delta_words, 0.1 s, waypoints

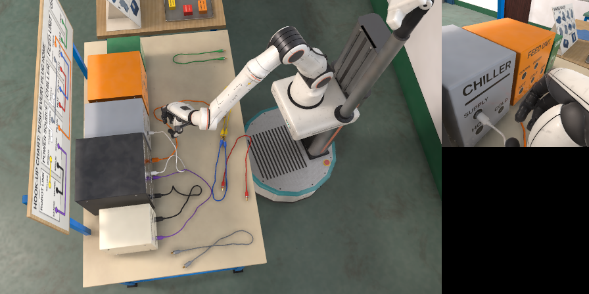R -200 1532 712, -42 89 -19, -46 -2 89, 15, tips 24 41 154, 24 93 156, 9 62 105, -14 57 94, -31 55 85. Base. Camera 1683, 2 93 38, 100 -3 0

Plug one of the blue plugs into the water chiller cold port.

R right 24 up 1 near 2 ccw 19 open 26t496480519i497520519m500500500r500501499l501500499 B500500500
